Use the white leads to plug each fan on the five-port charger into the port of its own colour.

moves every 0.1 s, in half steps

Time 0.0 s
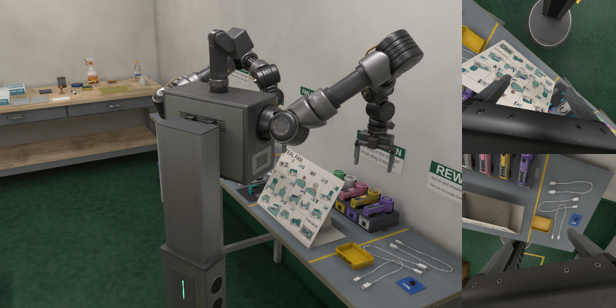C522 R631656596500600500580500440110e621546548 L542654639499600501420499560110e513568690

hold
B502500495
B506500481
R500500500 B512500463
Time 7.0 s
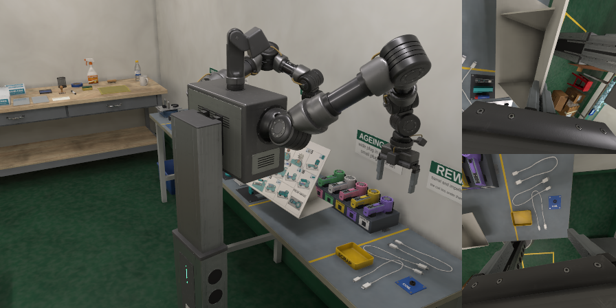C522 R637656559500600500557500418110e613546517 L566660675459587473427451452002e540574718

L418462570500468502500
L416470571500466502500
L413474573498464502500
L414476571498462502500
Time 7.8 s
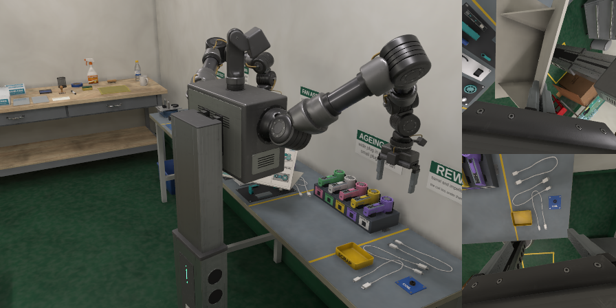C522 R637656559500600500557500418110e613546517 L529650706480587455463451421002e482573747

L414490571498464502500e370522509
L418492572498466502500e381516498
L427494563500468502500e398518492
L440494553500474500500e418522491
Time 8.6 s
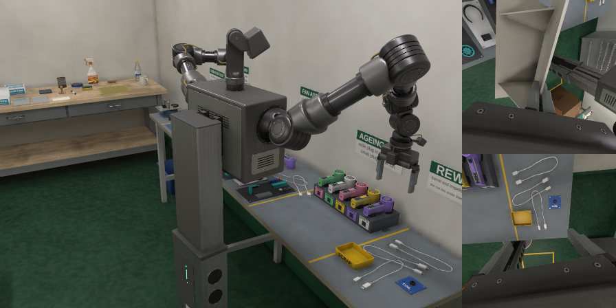C522 R637656559500600500557500418110e613546517 L505647726496587450494450414002e447579746

hold
hold
hold
R500500500
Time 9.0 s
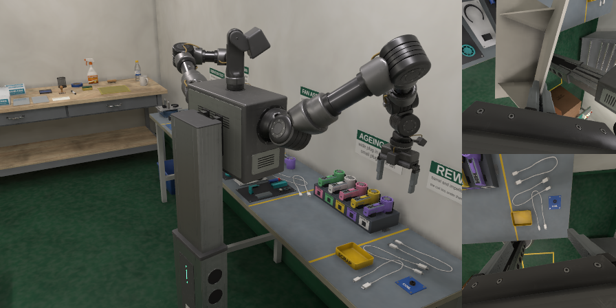C522 R637656559500600500557500418110e613546517 L505647727496587450494450413002e447579746

R504500503503498496500 L500498498498500500500
R509500505507496495500
R513502508509496493500e500516474
R519502511512494487500e501522466
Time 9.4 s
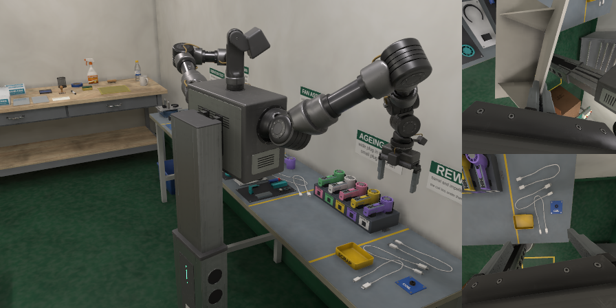C522 R640656561505600505559501419110e613548514 L505648727496586450494450414002e447579746

R522500515514492484500e499526462
R528498520517490482500e498532455
R531494522519490478500e497540449
R537490525522490475500e496546443
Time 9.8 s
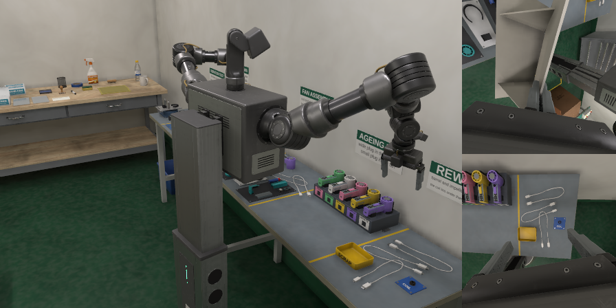C522 R646655566519596519565502424110e612555505 L505647727496586450494450414002e447579746

R539486525522492471500e496554441 L500498500
R543482528525492467500e494564441
R547474528525492463500e492574440
R549466527523496461500e492582440
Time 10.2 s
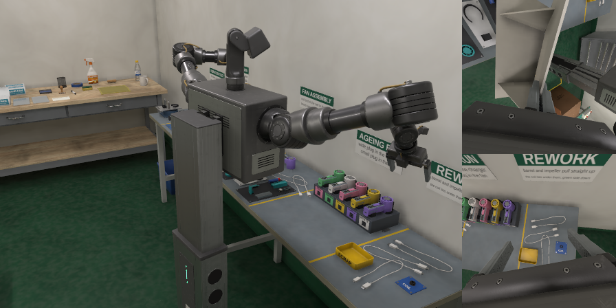C522 R656651572540584537570498428110e611568492 L505647727496586450494450414002e447579746

R549460523524498459500e491594444
R550454519524502457500e491600450
R551444513525506453500e489608458
R550438505523510453500e490614466
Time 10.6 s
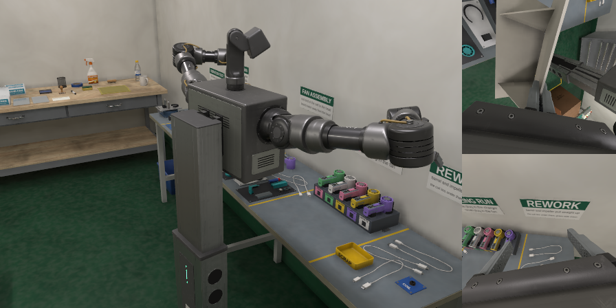C522 R666640575565559548566488426110e609589481 L505647727496586450494450414002e447579746

R545436496521516452500
R542434486520522454500
R536434475518526456500
R529440464517530460500e488638515
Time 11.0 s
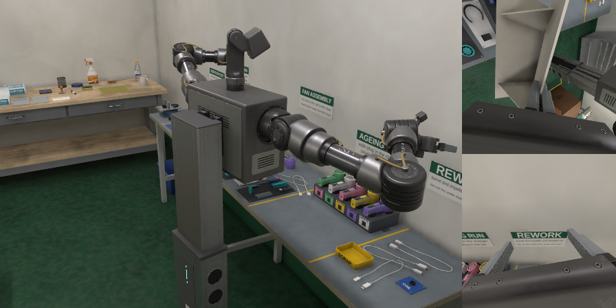C522 R675626571587527541547481414110e607615479 L505647727496587450494450414002e447579746

R523450451515536466500e490636527
R516458442514540472500e490634541
R509470437513544478500e491630555
R501486432510546485500e491624565
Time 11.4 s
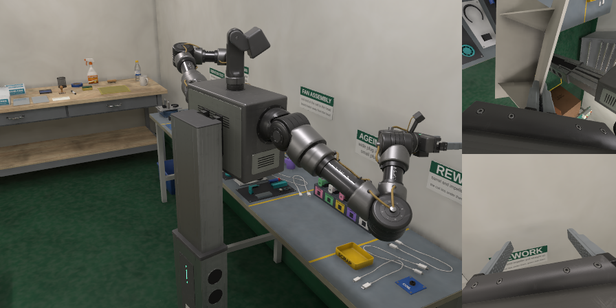C522 R678618558599506515515483403110e605643486 L505647727496587450494450414002e447578746

R493500430509548491500e491618580
R485518429508548499500e490610587
R480540437507546509500e487600593
R480562451509538521500e481588594
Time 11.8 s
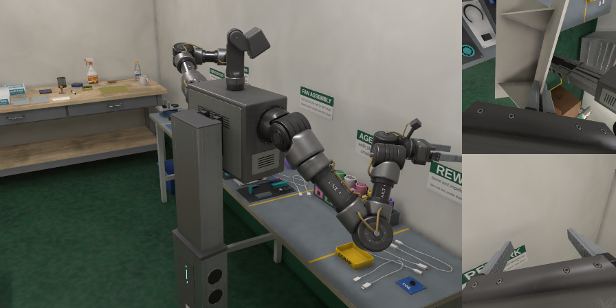C522 R675624544598509481483489402110e602666504 L505647727496587450494450414002e447579746

R489592474516528532500e472582591
R500618500523514541500e462574588
R505636521530504544500e453568580
R504644533535500543500e445560575
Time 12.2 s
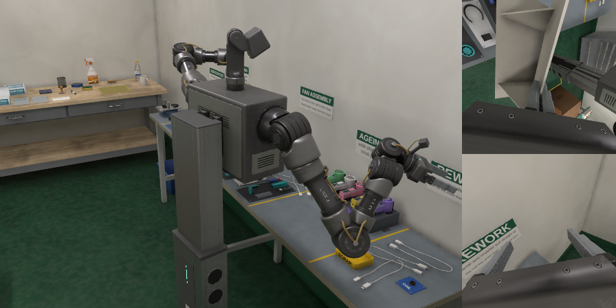C522 R675650545588543478476500403110e594683523 L505648727496587450494450414002e447579746

R499640536533500541500e444550569
R491632535531500537500e445542565
R483622536530500532500e443536561
R477614535526500530500e446530557
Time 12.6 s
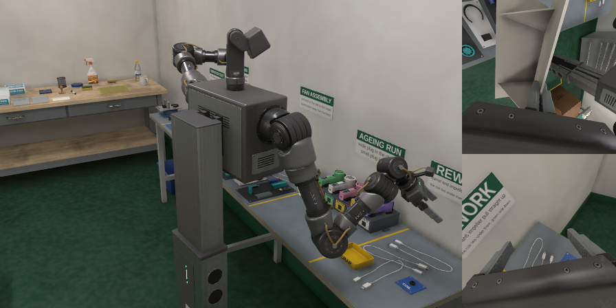C522 R673678554573568492474516405110e581693537 L505647727496587450494450414002e447579746

R475602533523502527500e453522550
R472590529519502525500e458518543
R472578527515502520500e463514537
R475564523514502516500e470510530
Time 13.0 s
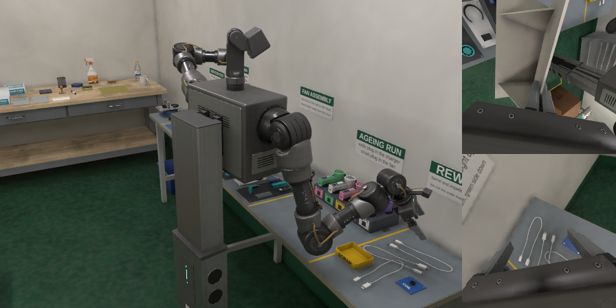C522 R667698560560580501469524408110e572697547 L505648727496586450494450414002e447579746

R477554519510502513500
R482538516507502509500
R488526511505500507500
R494512503503500504500
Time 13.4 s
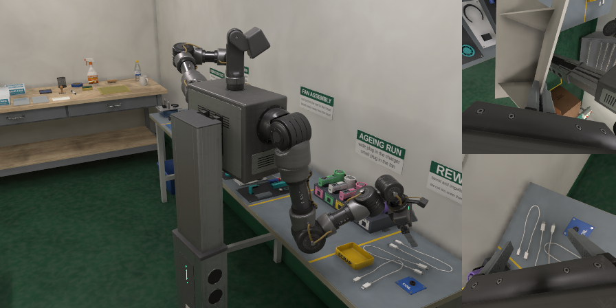C522 R664705563554584505467527410110e567698552 L505647727496587450494450414002e447579746

R498504500
R500500500
hold
hold
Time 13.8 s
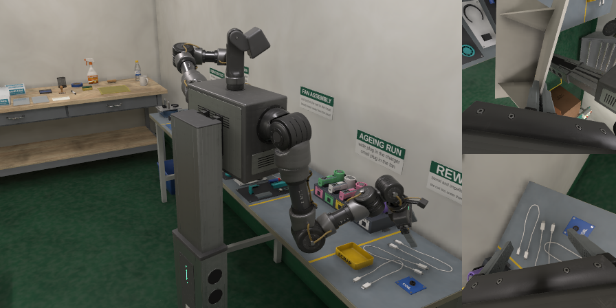C522 R663705563554584505467527410110e567698553 L505647727496587450494450414002e447579746

R510516503497506504460
R523534509495514509460
R539562511491524519460
R548582515489530525460
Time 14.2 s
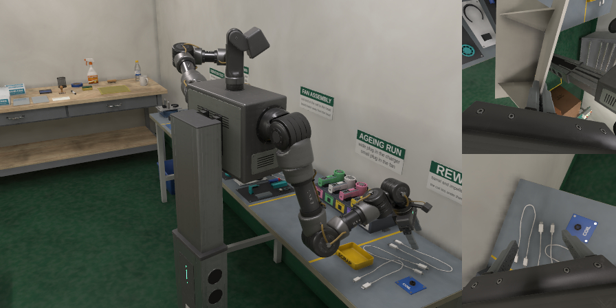C522 R669715565545589494453518414081e575696542 L505647727496587450494450414002e447579746

R545592514488532527460
R537592513487532524460
R523568509489524519468
R514544504494516513500
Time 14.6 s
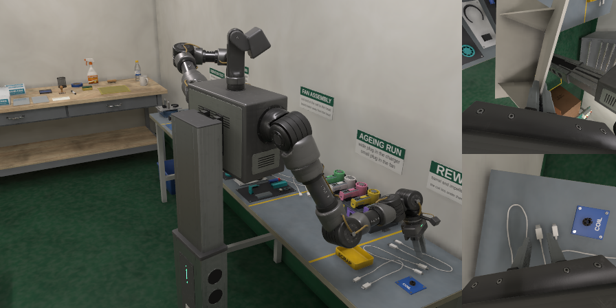C522 R677732568527594478434501425028e592689542 L505648727496586450494450414002e447579746

R504520503497506506500
R500506500
hold
hold
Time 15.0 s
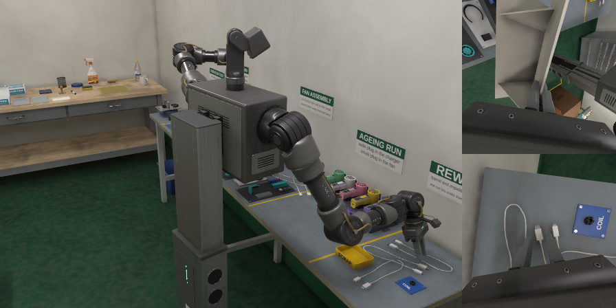C522 R677734567526594477433500426028e594688544 L505647727496587450494450414002e447579746

R502520498
R506540497502498500500
R506542497
R503532496500498500500
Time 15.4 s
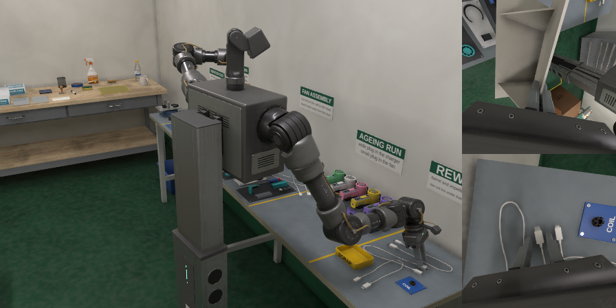C522 R678741567526594477434500425028e594688545 L505647727496587450494450414002e447579746

R500518498
hold
hold
hold
hold
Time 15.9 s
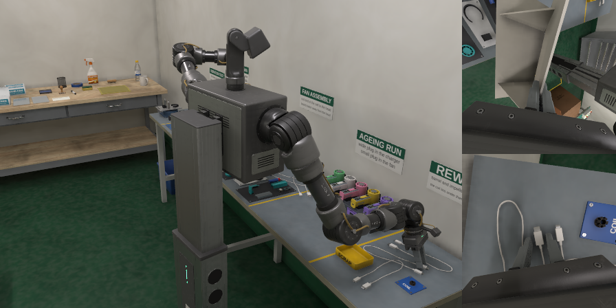C522 R678742567526594477434500425028e594688545 L505647727496587450494450414002e447579746

R500504500
R500508500
R500508500
R500508498
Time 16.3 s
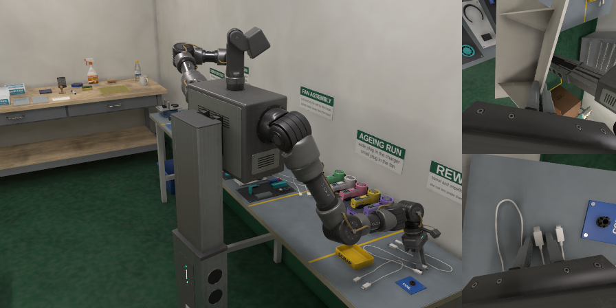C522 R678744567526594477434500425028e594688546 L505647727496587450494450414002e447579746

R500508498
R500500500
hold
hold
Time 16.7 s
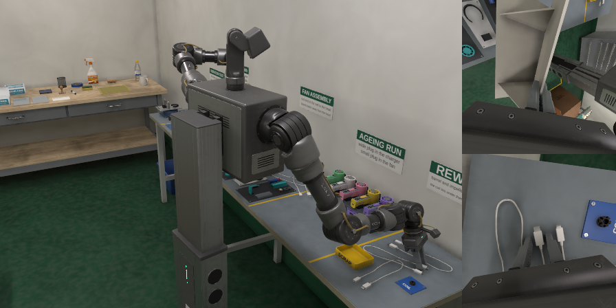C522 R678744567526594477434500425028e594688546 L505647727496586450494450414002e447579746

R500500498
hold
hold
R500500500500500500472
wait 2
